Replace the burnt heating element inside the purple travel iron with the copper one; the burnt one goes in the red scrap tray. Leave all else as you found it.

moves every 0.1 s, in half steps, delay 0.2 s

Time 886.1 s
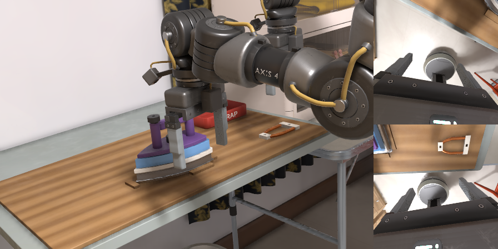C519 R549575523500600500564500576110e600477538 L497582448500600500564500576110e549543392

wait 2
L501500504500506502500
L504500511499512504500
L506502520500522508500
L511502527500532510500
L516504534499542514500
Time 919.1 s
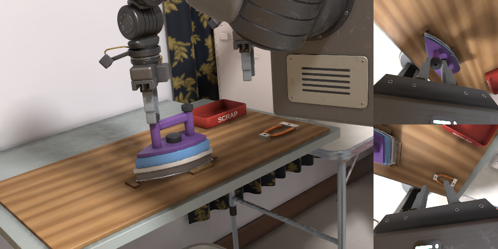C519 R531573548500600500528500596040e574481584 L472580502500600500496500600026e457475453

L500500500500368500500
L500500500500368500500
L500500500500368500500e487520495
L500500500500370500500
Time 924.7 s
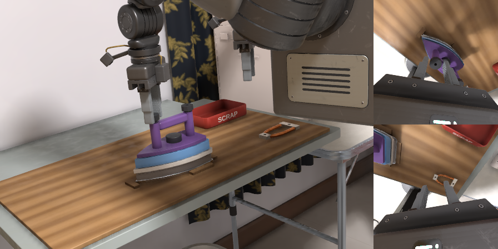C519 R531573548500600500528500596040e574481585 L472580503500600500531499595037e460471454

L500500498500482500463
L500500498500458500500
L500500500500422500500
L500500500500392500500
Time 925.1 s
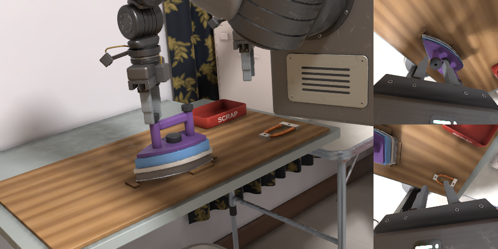C519 R531573548500600500528500596040e574481585 L472580502500600500520500598034e460471454

L500500500500372500500
L500500500500368500500
L500500500500368500500e487520495
L500500500500368500500
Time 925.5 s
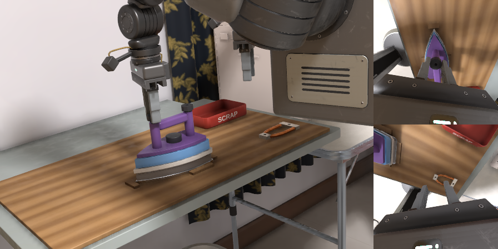C519 R531573548500600500528500596040e574481585 L472580503500600500445500583027e456476453

L500500500500368500500
L500500498500370500500
L500500498500368500500
L500500498500370500500e489518496
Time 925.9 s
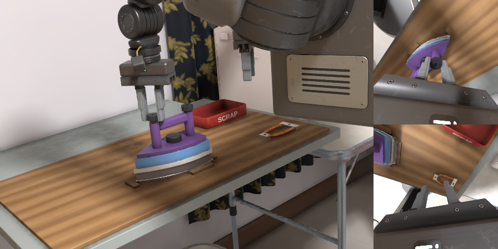C519 R531573548500600500528500596040e574481584 L472580503500600500400500509027e453481452

L500500498500368500500
L500500498500370500500
L502500498500368500500
L502500498500368500500
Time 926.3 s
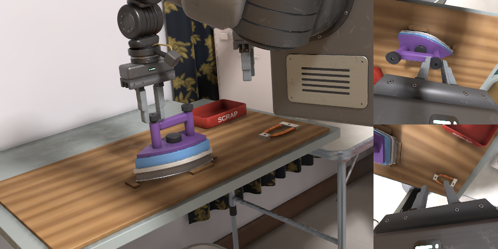C519 R531573548500600500528500596040e574481584 L472580503500600500430500428027e451485451

L502500500500370500500e494516499
L502500500500370500500e502496500
L502498500500368500500
L502498500500368500500e502494500
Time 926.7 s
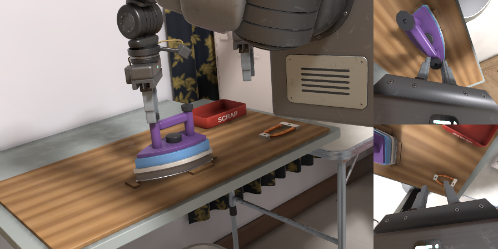C519 R531573548500600500528500596040e574481584 L472580502500600500512499401027e449488451

L502500500500368500500e502494500
L502500500500368502500
L502500500500370502500e498504500
L500500502502368500500e498500498
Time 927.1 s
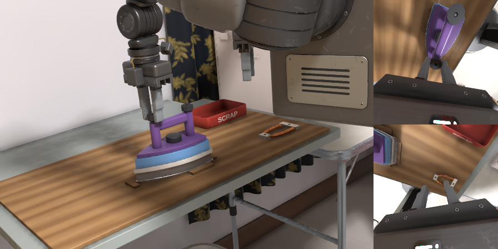C519 R531573548500600500528500596040e574481584 L472580502500600499584500446027e450488451

L500500502502368500500
L500498500502374500500
L500494500500398500500e494510497
L500492500500428498500e504484499
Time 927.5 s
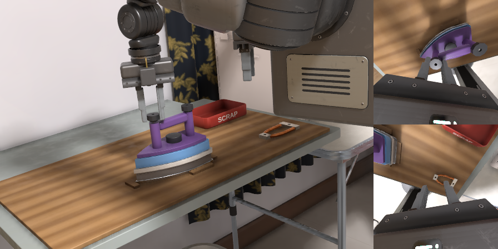C519 R531573548500600500528500596040e574481584 L472580502500600500595500531027e449489451

L500492500500462500500e508474500
Le506486501
hold
hold
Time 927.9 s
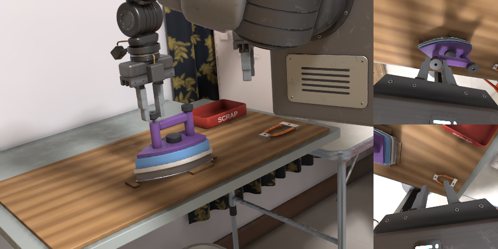C519 R531573548500600500528500596040e574481584 L472579502500600500579500561027e450487450

hold
R486498489 L500482500
R468496475 L497464495500502500500
R445494459 L480458478500508500500
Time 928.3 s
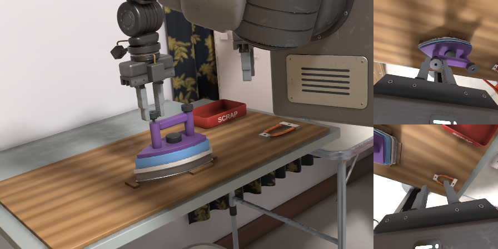C519 R531573548500600500528500596040e573481584 L472578502500600500579500561027e450487450

R427492447 L460474455500516500500
R415490436 L443498438500522500500
R409490431e414490440 L436524429500526500500e459508429
R411490434e418490437 L438550429500526500500e460524433
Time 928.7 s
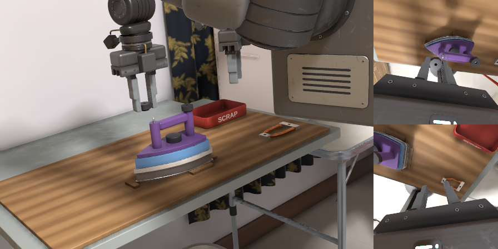C519 R518571538500600500528500596040e559480577 L466572495500600500585500553027e446483441

R413490436e423494434 L443568436498524500500e462536444
R416490439e429498435 L450580443498522500500e466550453
R424492442e437500437 L451584448500520500500e470554455
R438494453e453500448 L455590448500518500500e473558460
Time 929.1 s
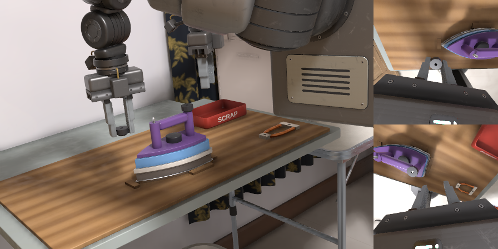C519 R501570525501600500528500596040e543478563 L454584483500600500592500538027e439489430

R456496467e468500463 L460590454502516500500e480558468
R477498483500500502500e485500481 L470590464500512502500
L478582477500510502500
L490564490
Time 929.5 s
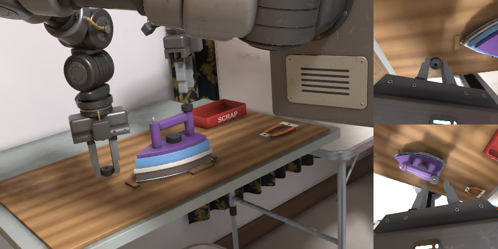C519 R491569518500600500528500596040e536479555 L446603473500600500596500528027e434501423

L496544497
L500522500
hold
hold
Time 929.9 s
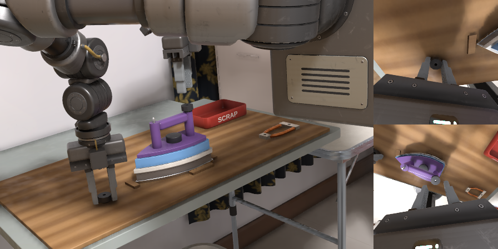C519 R491569518500600500528500596040e536478555 L445612472500600499597500525028e433508423

hold
hold
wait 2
R500512500500480500500
R500526500500464500500
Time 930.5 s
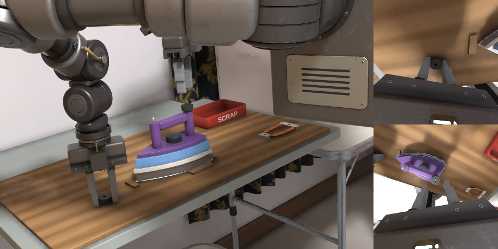C519 R491569518500600500528500596040e536479555 L445612472500600500597500525027e433508423

R500548500500468500500
R500556500500484500500
R500550500
R500532502
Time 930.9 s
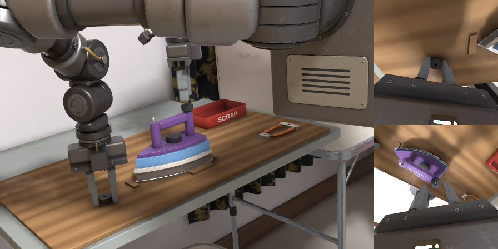C519 R491576518500600500510500599040e534483555 L445612472500600500597500525027e433508423

R500516500
hold
hold
hold
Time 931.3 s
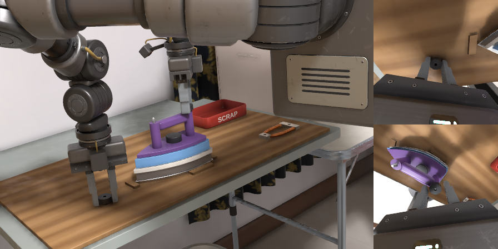C519 R491581518500600500510500600040e533487555 L445612472500600500597500525027e433508423

R500498500500482500460e502488498 L500500500500500500513
R500498500500460500500
R500498500500422500500
R500500500500392500500e502478490
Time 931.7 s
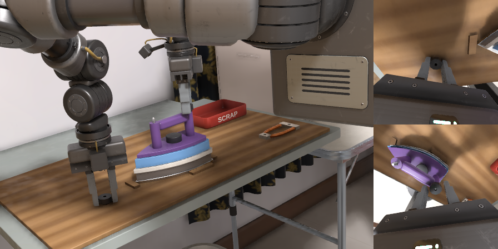C519 R491581518500600500498500600030e533485555 L445612472500600500597500525037e433508423

R500500502500372500500
R500500502500370500500 L500496500
R500500502500368500500e501472484 L500480500
R500500502500368502500 L498458500500506500500
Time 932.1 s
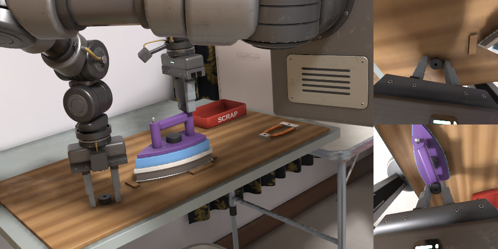C519 R491581518500600500428500569026e533481552 L445612472500600500597500525040e433508423

R500500502500366502500 L492428498500528500500
R500500502500370502500e500474480 L483410495500554500500
R500500500500368502500 L473396493500584500500
R498500500500368502500 L468394488498602500500e514410470
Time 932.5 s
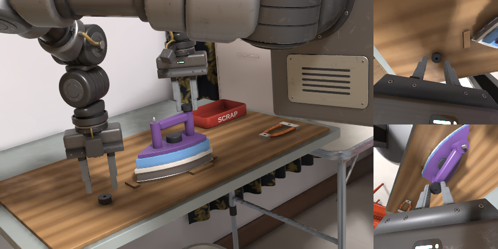C519 R491581518500600500401500488026e533476549 L444600471500600500600500508040e434499420

R498500500500368502500 L468398488498608500500e518414471
R498500500500370502500e500488490 L469406490498602500500e519422475
R498500500500370502500 L475426493498582500500e516442481
R498500500500370502500e501502504 L481448494500558500500e513460486
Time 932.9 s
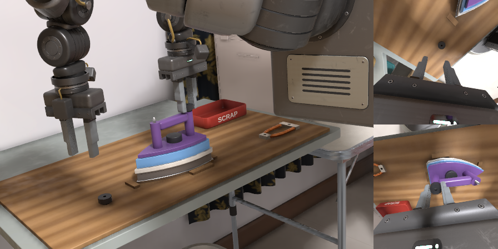C519 R491581518500600500448500415026e533472545 L438580469500600500582500442040e437482414

R496500499500368502500 L489474496500530500500
R496500499498368502500e500508508 L494490499500512500500
R496500499498368502500
R496500497498368502500e501506506
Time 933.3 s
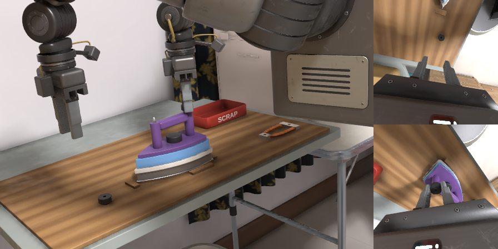C519 R491581518500600500532500405026e533471545 L435573468500600500563500423040e438477412

R496500497498368502500
R498500498498368500500e501504504
R498500498498366500500e500500500
R498500498498368500500e501504506
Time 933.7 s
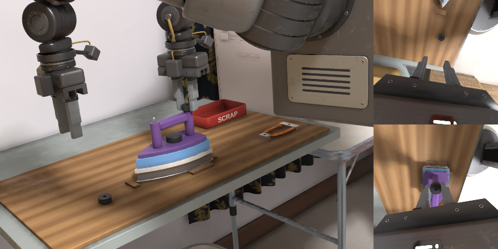C519 R491581518500600500594500466026e533471544 L435573468500600500563500422040e439477412

R499500496498370500500e500500500
R499500496498378500500
R499500496498416500500
hold
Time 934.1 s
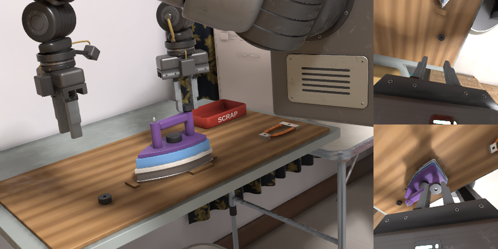C519 R491581518500600500587500550026e533471544 L435573469500600500563500423040e438477412

R500500498500492500500
hold
hold
R500500498498518500511
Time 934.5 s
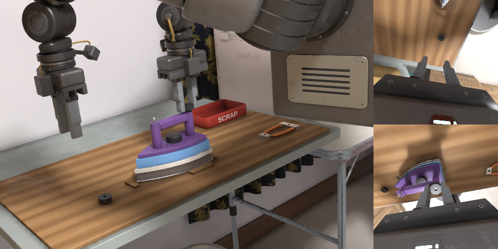C519 R491581518500600500577500564026e533470543 L435573468500600500563500423040e439477412

R500500498498542500500
R500500498500578500500
R500500498500608500500
R500500500500626500500
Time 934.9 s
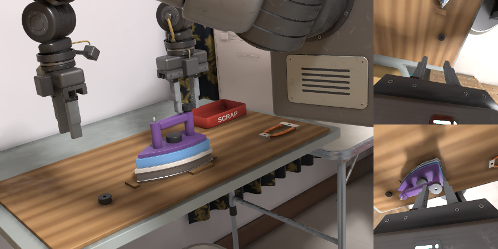C519 R491581518500600500591500542037e533472545 L435573468500600500563500423040e439477412

R500500500498630500500
R500500500500632500500
R500500500500634500500e499522516
R500500500500630498500
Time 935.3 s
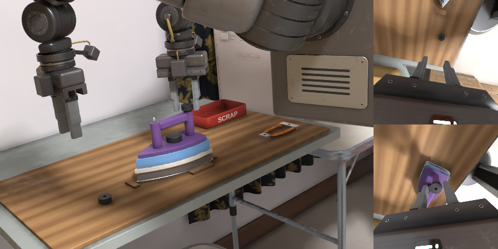C519 R491581518500600500590500457037e533477550 L435573468500600500563500423040e439477412

R500500500500630500500
R502500498500632500500
R502500500500632500500
R500500500500632500500e500522512
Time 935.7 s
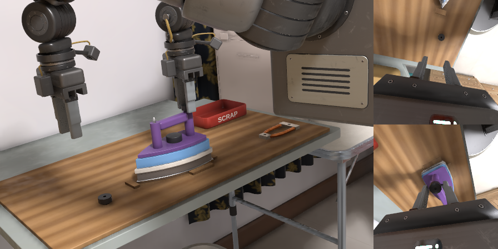C519 R491581518500600500524500403037e533482553 L435573468500600500563500423040e438477412

R500500500500632500500
R500500500500634500500
R500500500500632500500
R500500500500632500500e499518506
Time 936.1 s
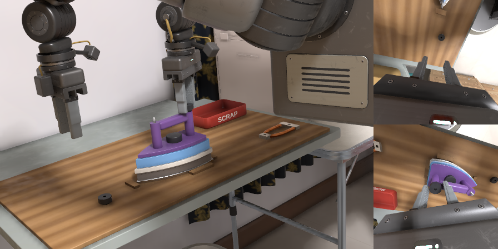C519 R491581518500600500440500420037e533487556 L435573468500600500563500423040e438477412

R500500500498632500500e500496498
R500500500498632498500
R500498500500630498500e498498498
R500500498500630500500e498500498
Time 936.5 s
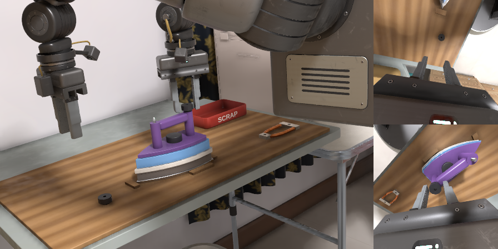C519 R491581518500600500400500497037e533488556 L435573468500600500563500423040e439477412

R502500500500630500500
R502500500500630500500e500500500
R500500500500632498500e500498500
R500500498500632500500
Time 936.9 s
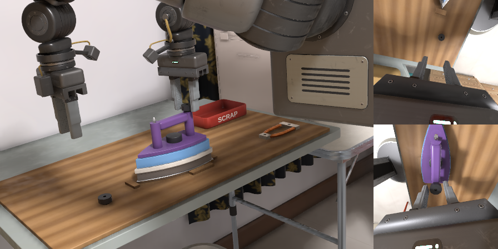C519 R491581518500600500435500576037e533489557 L435573468500600500563500423040e438477412

R500500500500622500500e499512504
R500500500500582500500
R500498502500536500500
hold
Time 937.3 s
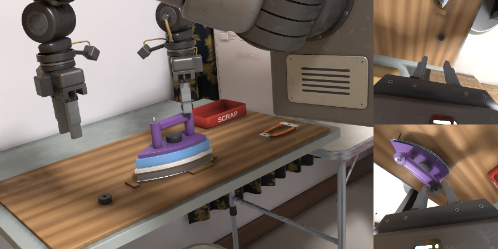C519 R491581518500600500507500600037e533490557 L435573468500600500563500423040e438477412

R502500500
hold
R500500500498490500463
R500500500500474500500e501488496
R500500500500444500500
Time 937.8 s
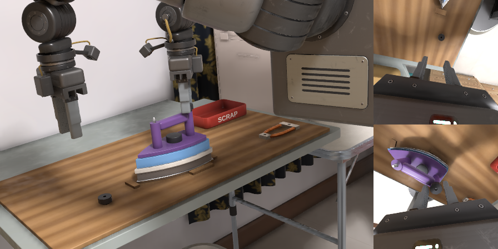C519 R491581518500600500509500600037e533490557 L435573468500600500563500423040e438477412

R500500498500406500500
R500500498500380500500e500474488
R500500500500370500500
R500500500500368500500
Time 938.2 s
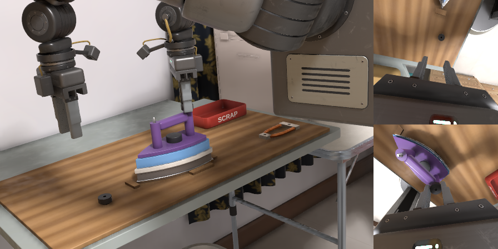C519 R491581518500600500465500594026e533487556 L435573468500600500563500423040e438477412

R500500500500368500500
R500500500500368500500e501474486
R500500500500368502500
R500500500500368502500
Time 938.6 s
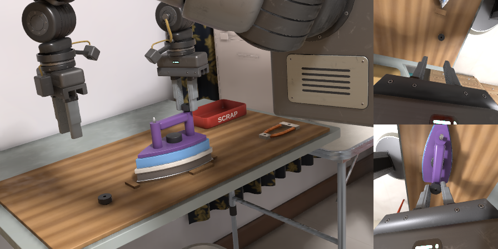C519 R491581518500600500405500532026e533482553 L435573468500600500563500423040e438477412

R498500500500368502500e501472482
R498500500500368502500
R498500500500368502500
R498500500500370502500e501474482
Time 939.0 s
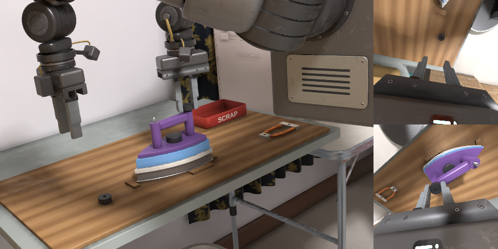C519 R491581518501600500416500446026e533477549 L435573468500600500563500423040e439477412

R498500500498370502500
R498500500498368502500
R498500500498366502500e501492494
R498500500498368500500
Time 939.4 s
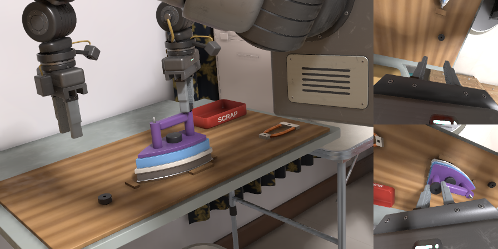C519 R491581518500600500488500401026e533472545 L435573468500600500563500423040e438477412

R498500498498370500500e500502502 L500500500
R498500498498370500500
R498500498498366500500e501506506
R498500498498368500500
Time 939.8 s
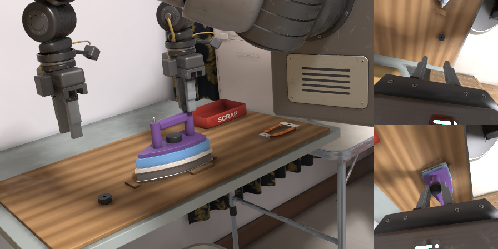C519 R491581518500600500570500429026e533471544 L435573468500600500563500423040e438477412

R498500498498368500500e501506506
R498500498500368500500
R498500498500370500500
R498500498500394500500
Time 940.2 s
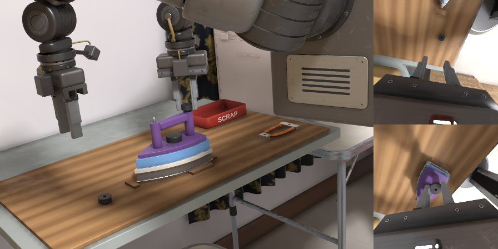C519 R491581518500600500600500510026e533471544 L435573468500600500563500423040e439477412

R500500498500442500500
R500500498500482500500
hold
hold
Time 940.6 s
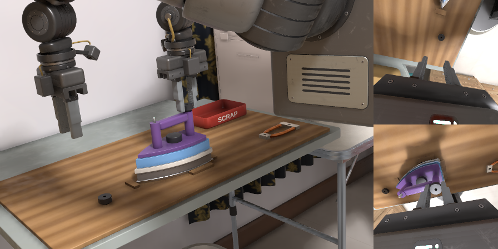C519 R491580518500600500578500563026e533469542 L435573468500600500563500423040e439477412

R500500498500518500511
R500500498500540500500
R500500498500578500500
R500500498500610500500
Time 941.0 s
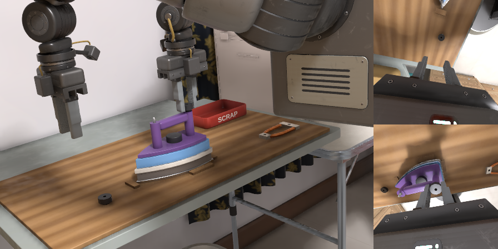C519 R491580518500600500581500558026e533470543 L435573468500600500563500423040e439477412

R500500500500630500500
R500500500500632500500
R500500500500630500500
R500500500500632500500e500522518
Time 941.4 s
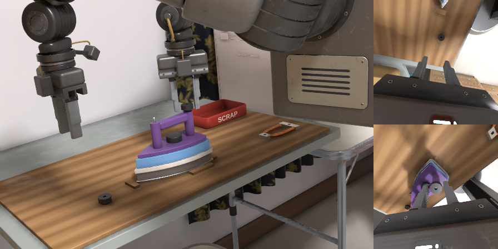C519 R491580518500600500599500489037e533474547 L435573468500600500563500423040e439477412

R500500500500632500500
R502500500500632500500
R502500500500632500500
R500500502500632500500
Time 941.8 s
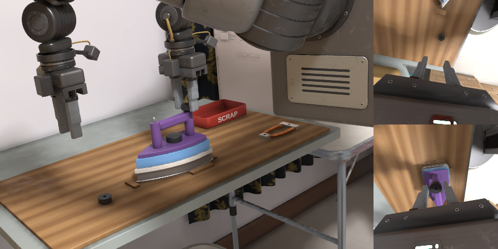C519 R491581518500600500554500416037e533479551 L435573468500600500563500423040e439477412

R500500500500632500500e500522512
R500500500500630498500
R500500498500630498500
R500500500500630500500
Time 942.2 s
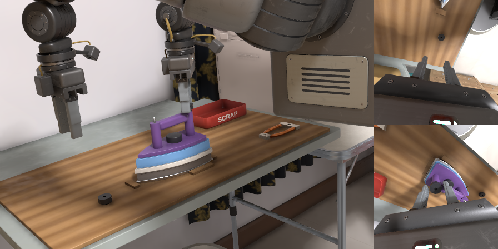C519 R491580518500600500469500405037e533484554 L435573468500600500563500423040e439477412

R500500500500630500500e500522512
R502500500500630500500e500514508
R500500500500632500500e500498500
R502500500500632500500
